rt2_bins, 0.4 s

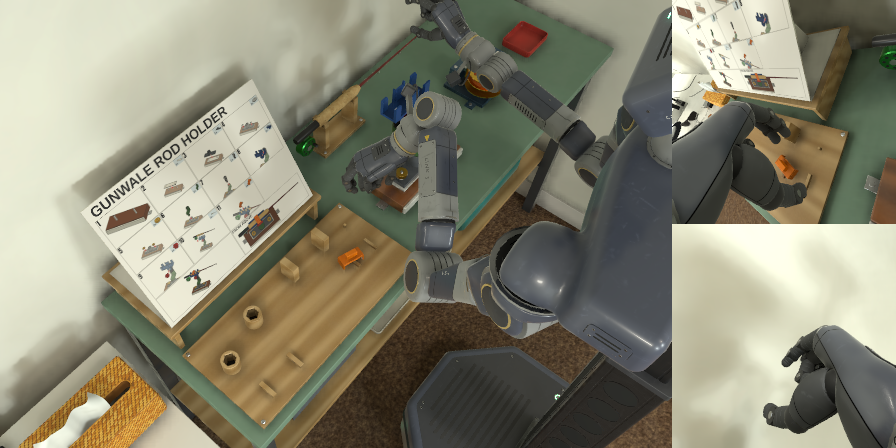R 664 -357 280, 93 -4 -37, 37 -9 93, 32, tips 15 14 124, 15 79 126, 7 43 74, -10 40 66, -22 39 59. L 492 7 164, -1 -1 -100, -65 -76 1, 58, tips 15 -10 124, 24 -83 126, 6 -83 125, -10 -40 66, -21 -39 59. Base. Camera 22 683 1252, 35 -42 -83, -77 -64 0

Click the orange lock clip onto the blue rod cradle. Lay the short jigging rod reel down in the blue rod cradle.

0 152 166 107 123 185 135 169 128 128 128 128 128 128 128 128 128 128 128 128 128 128 128 114 172 95 128 128 183 100 128 128 128 128 128 128 128 128 128 128 128 128 128 128 128 128 128 128
